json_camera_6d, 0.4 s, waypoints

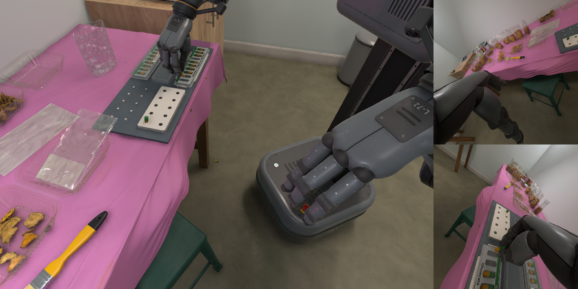R -110 -219 696, -6 63 77, -52 64 -56, 3, tips 16 36 124, 24 57 126, 6 54 124, -13 40 63. L 152 43 313, 0 62 78, 93 -29 24, 96, tips 17 13 122, 29 -106 123, 6 -107 125, -18 -107 121. Camera 1206, 1 -62 -78
{"right": {"position": [-0.110, -0.219, 0.696], "rotation": [0.853, 0.433, -0.291, -0.519, 0.643, -0.564], "gripper": 0.003, "thumb": [0.016, 0.036, 0.124], "index": [0.024, 0.057, 0.126], "middle": [0.006, 0.054, 0.124], "ring": [-0.013, 0.040, 0.063]}, "left": {"position": [0.152, 0.043, 0.313], "rotation": [-0.372, -0.727, 0.577, 0.928, -0.288, 0.235], "gripper": 0.096, "thumb": [0.017, 0.013, 0.122], "index": [0.029, -0.106, 0.123], "middle": [0.006, -0.107, 0.125], "ring": [-0.018, -0.107, 0.121]}}

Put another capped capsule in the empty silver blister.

{"right": {"position": [-0.099, -0.231, 0.719], "rotation": [0.825, 0.408, -0.391, -0.563, 0.654, -0.505], "gripper": 0.000, "thumb": [0.017, 0.040, 0.122], "index": [0.024, 0.052, 0.124], "middle": [0.006, 0.055, 0.124], "ring": [-0.013, 0.040, 0.062]}, "left": {"position": [0.152, 0.043, 0.313], "rotation": [-0.372, -0.727, 0.577, 0.928, -0.288, 0.235], "gripper": 0.096, "thumb": [0.017, 0.013, 0.122], "index": [0.029, -0.106, 0.123], "middle": [0.006, -0.107, 0.125], "ring": [-0.018, -0.107, 0.121]}}
